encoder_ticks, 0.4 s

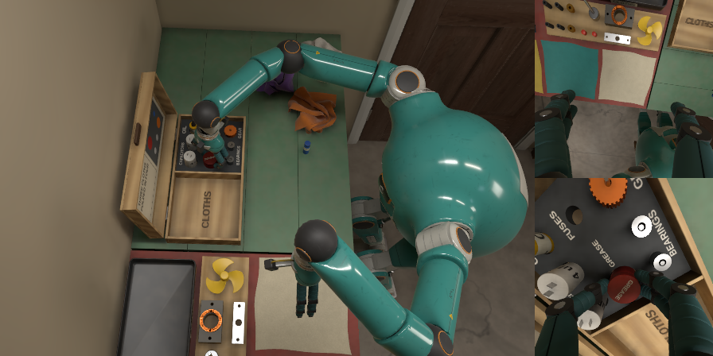R joints 119 51 -76 68 93 -91 -99, 643 -154 806, 0 -1 -100, -80 60 -1, 34, tips 0 -27 145, 12 22 146, -12 26 146. L joints 165 86 -94 94 -57 115 -44, 445 297 1095, 0 0 -100, 0 -100 0, 126, tips 0 75 145, 12 -74 147, -12 -74 147. Torso joints 308. Base. Camera 577 559 2126, -7 -43 -90, -100 7 4
3399,2624,1189,2825,3111,1009,925,34,0,-27,145,12,22,146,-12,26,146,3930,3030,975,3112,1399,3362,1546,126,0,75,145,12,-74,147,-12,-74,147,308,0,0,2048

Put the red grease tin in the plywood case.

3395,2622,1190,2822,3108,1011,924,20,0,-9,139,12,9,142,-12,11,142,3929,3029,975,3111,1398,3362,1545,126,0,75,145,12,-74,147,-12,-74,147,308,0,0,2048
